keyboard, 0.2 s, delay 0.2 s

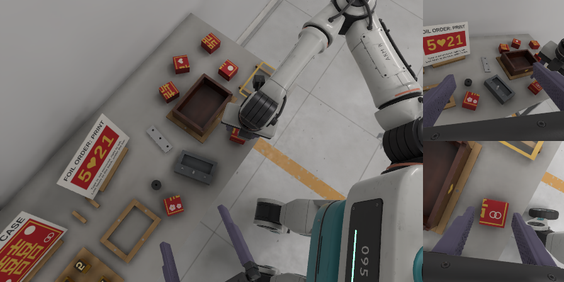R 157 799 288, 5 98 18, 95 1 -30, 62. L 19 599 5, -29 47 84, 79 -38 49, 128. Camera 859, 8 95 30, 100 -9 0

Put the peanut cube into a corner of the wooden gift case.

R> f7 w1 x10
